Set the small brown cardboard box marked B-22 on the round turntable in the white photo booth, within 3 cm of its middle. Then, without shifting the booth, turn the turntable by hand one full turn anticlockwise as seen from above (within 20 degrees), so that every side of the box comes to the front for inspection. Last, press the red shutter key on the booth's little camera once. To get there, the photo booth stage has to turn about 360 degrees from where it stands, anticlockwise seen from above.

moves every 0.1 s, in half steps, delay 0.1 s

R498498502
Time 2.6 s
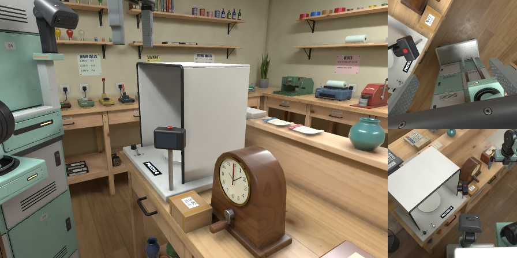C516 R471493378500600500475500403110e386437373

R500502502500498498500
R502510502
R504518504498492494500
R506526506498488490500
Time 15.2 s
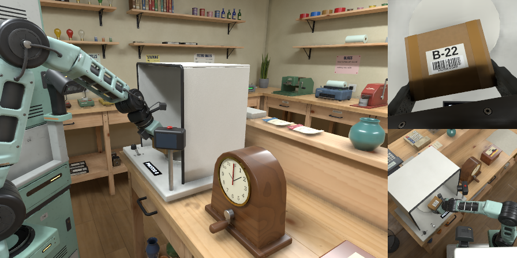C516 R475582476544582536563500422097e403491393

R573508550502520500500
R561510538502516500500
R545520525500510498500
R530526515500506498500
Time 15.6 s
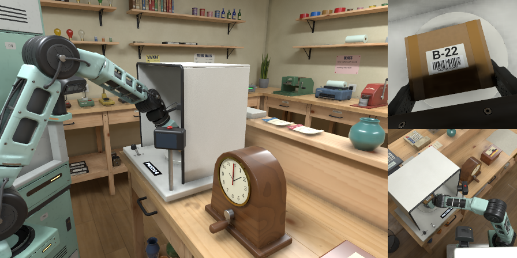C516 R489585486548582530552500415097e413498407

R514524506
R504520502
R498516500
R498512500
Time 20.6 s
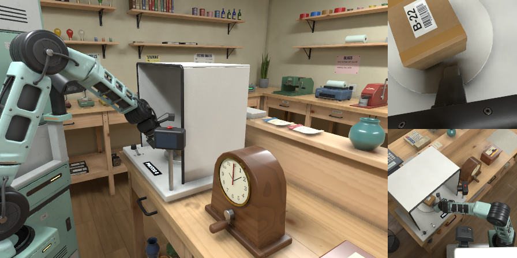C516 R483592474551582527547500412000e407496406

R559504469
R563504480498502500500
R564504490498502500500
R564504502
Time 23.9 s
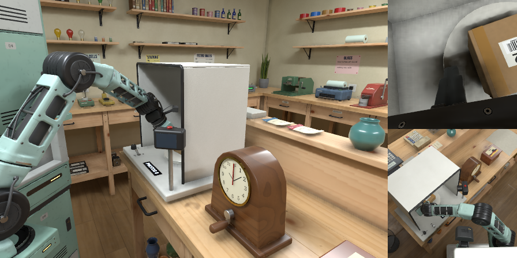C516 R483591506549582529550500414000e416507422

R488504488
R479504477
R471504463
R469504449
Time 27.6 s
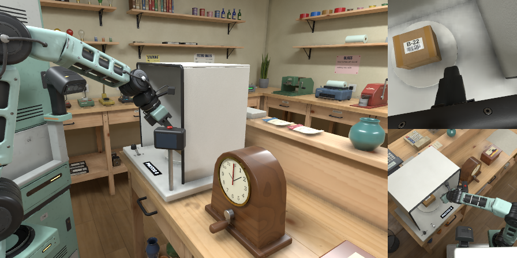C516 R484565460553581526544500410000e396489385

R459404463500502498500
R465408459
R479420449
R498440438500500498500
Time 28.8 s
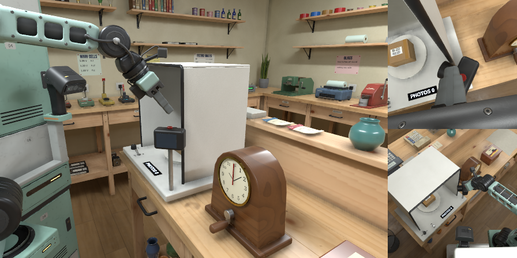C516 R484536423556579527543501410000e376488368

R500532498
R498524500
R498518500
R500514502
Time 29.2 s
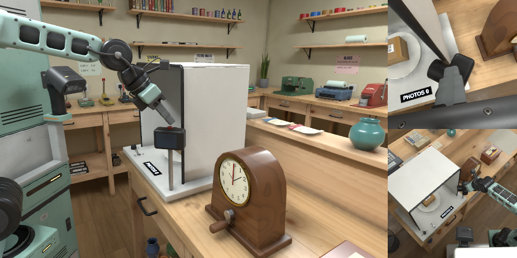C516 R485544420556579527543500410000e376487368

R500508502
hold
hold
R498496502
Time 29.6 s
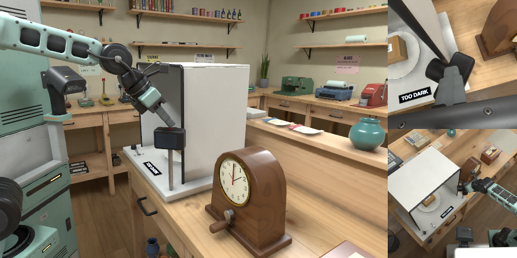C516 R485545420556578527543500410000e376487368

R498484500
R496464500498500502500
R490448496498500504540
R472442489494500512540
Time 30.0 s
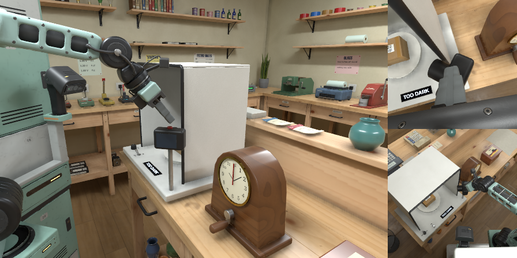C516 R485540420555579526543500410000e376488368

R454444481491500520540
R441452474487500526540
R433460470485500528540
R437468472487500524540
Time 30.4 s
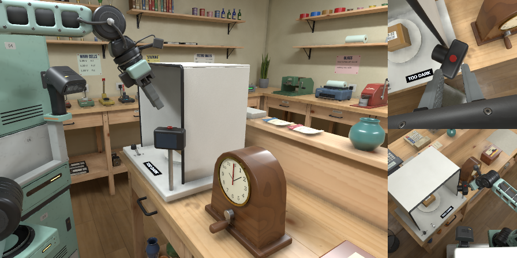C516 R477531416545587521543500410028e374488367

R445474475491500520540
R462482483494500514540
R476488489496500508530
R488494496
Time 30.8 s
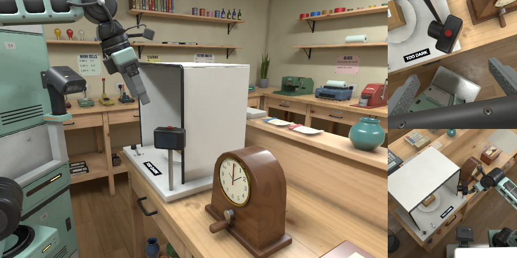C516 R465525411532594515543500410110e372488366

hold
hold
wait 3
R498498504
hold
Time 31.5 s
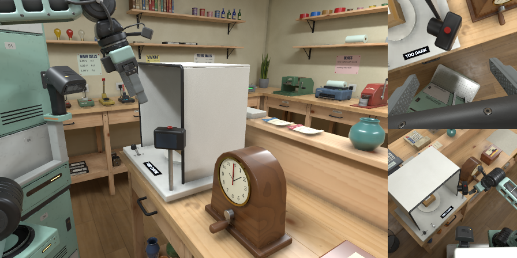C516 R464524410531594515543500410110e371488365

hold
hold
hold
hold
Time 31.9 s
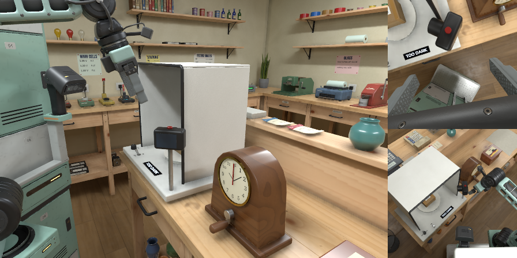C516 R464524411531594515543500410110e371488365

hold
hold
hold
hold
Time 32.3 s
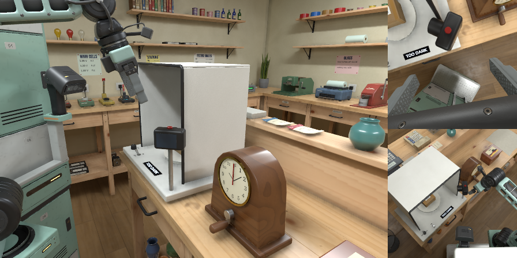C516 R464524411531594515543500410110e371488365

done
